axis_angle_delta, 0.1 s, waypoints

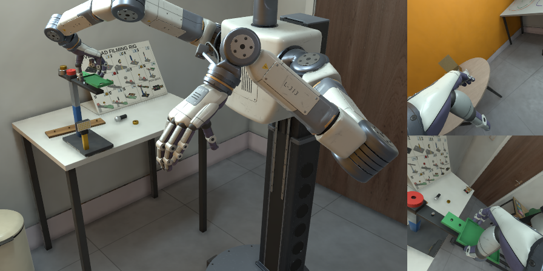R 422 -527 325, -1 1 -100, -99 -17 1, 60, tips 15 9 125, 24 83 125, 6 84 125, -10 43 55, -22 42 50. L 520 347 433, 0 0 -100, -100 0 0, 96, tips 15 12 123, 21 -106 124, 4 -106 125, -13 -107 122, -28 -104 102. Base. Camera 896 992 841, -48 -76 -45, -84 54 0

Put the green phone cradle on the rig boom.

right position: -0.1 0.0 -0.2; rotation: -0.29 -0.39 -0.88 0.3; gripper: 4.6; thumb: 0.2 2.6 -0.3; index: -0.1 -1.3 -0.1; middle: 0.0 -1.2 -0.2; ring: 0.0 0.0 0.0; little: 0.0 0.0 0.0
left position: -0.1 0.1 0.1; rotation: -0.42 -0.87 0.24 0.1
base: 0.0 0.0 0.0
